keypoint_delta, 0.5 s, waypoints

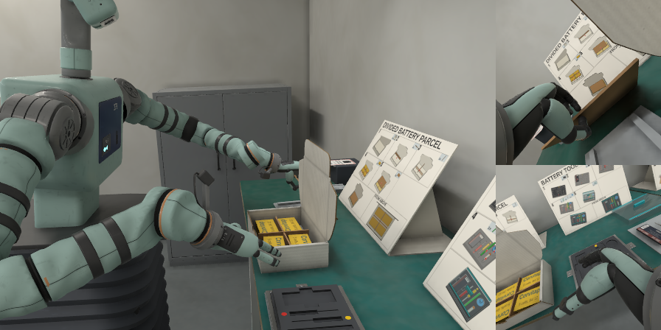R -3 327 691, 22 47 85, 83 36 -42, 81, tips 13 -10 103, 18 89 104, 3 90 105. L 168 388 1219, 45 89 8, -88 46 -14, 6, tips 14 -25 91, 15 -49 92, 5 -37 62. Base. Camera 463, -1 25 97, 100 4 0

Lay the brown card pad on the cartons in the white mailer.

R500500500 L504494501514493501503497499t501493498i502510497m500500499 B500500500
